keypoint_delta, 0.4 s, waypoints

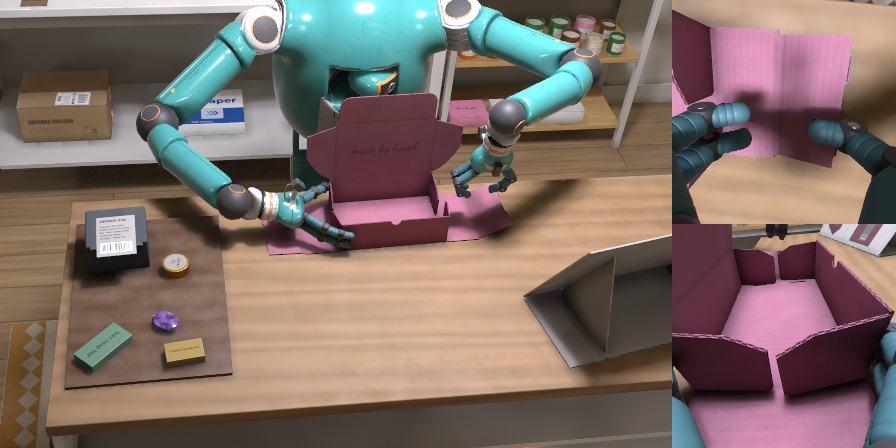R 72 1333 1515, 96 25 16, 16 3 -99, 126, tips 0 -93 134, 12 74 145, -12 76 145. L 373 1303 1573, -7 98 18, 98 4 17, 42, tips 0 27 129, 12 -32 130, -12 -32 131. Base. Camera 1373, 3 67 74, 100 -5 0

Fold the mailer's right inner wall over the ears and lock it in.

R502504500498498503501502504t500526513i500469507m500477507 L568534517469509482461487478t500505500i500500500m500499500 B500500500
